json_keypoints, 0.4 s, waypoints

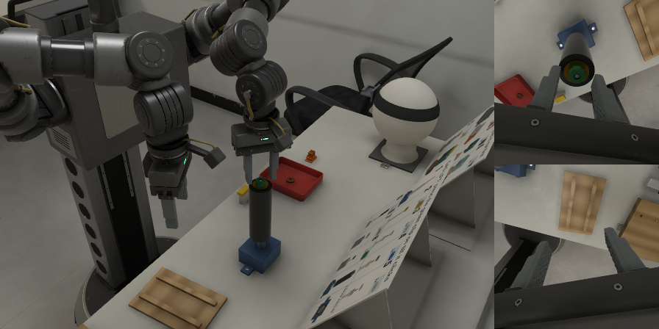R 496 -197 282, 0 0 -100, 57 -82 0, 68. L 531 2 255, 0 0 -100, -57 -82 0, 40. Base. Camera 1014 -582 856, -53 60 -60, 75 66 -1
{"right": {"points": [496.0, -196.3, 401.5, 470.9, -160.3, 281.5, 521.3, -232.8, 281.6]}, "left": {"points": [531.0, 1.8, 375.3, 513.8, -23.2, 255.3, 548.4, 26.4, 255.3]}, "base": [0.0, 0.0, 0.000]}

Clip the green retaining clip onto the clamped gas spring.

{"right": {"points": [495.6, -196.3, 401.7, 470.5, -160.5, 281.6, 520.9, -232.9, 281.9]}, "left": {"points": [521.2, 51.2, 410.4, 504.1, 26.3, 290.4, 538.7, 75.8, 290.4]}}
